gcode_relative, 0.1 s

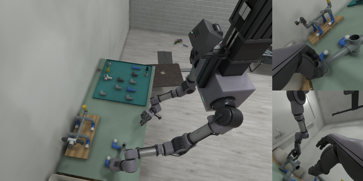R 411 -4 137, 75 62 -23, 8 26 96, 73, tips 15 3 125, 25 91 126, 5 91 126, -11 40 66, -27 38 59. L 620 268 93, 1 -1 -100, -91 41 -1, 28, tips 15 -24 125, 22 -66 126, 5 -68 126, -11 -40 66, -27 -37 60. Base. Camera 558 574 1428, -8 -57 -82, -99 11 3

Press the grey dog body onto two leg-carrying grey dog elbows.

T1 G91 G1 X0.0 Y0.0 Z0.0 A0.0 B0.0 C0.0 S72.8
T2 G91 G1 X0.0 Y0.0 Z0.0 A0.0 B0.0 C0.0 S18.8
T2 M100 (thumb) 0.0 -1.4 0.0
T2 M100 (index) -0.2 1.8 0.0
T2 M100 (middle) 0.0 1.6 0.0
